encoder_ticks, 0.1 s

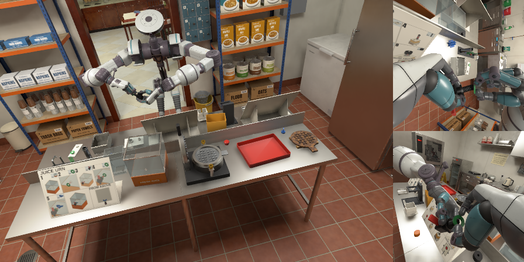R joints 91 58 -55 106 106 -57 0, 697 -155 390, -8 43 -90, 69 68 26, 14, tips 25 33 134, 26 80 136, 9 55 82. L joints 112 39 -97 101 138 -30 69, 680 -125 358, -45 -89 -2, -66 31 68, 11, tips 22 -36 153, 24 -78 154, 9 -56 79. Torso joints 484. Base. Camera 2293 284 1191, -79 -1 -61, 8 99 -11
3086,2713,1425,3256,3250,1399,2051,14,25,33,134,26,80,136,9,55,82,3319,2493,948,3196,3618,1703,2829,11,22,-36,153,24,-78,154,9,-56,79,484,0,0,2048

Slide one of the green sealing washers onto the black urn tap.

3082,2712,1423,3262,3244,1405,2054,0,24,34,132,27,76,134,9,54,82,3319,2493,948,3196,3618,1703,2829,0,23,-46,151,25,-68,151,9,-56,79,484,0,0,2048
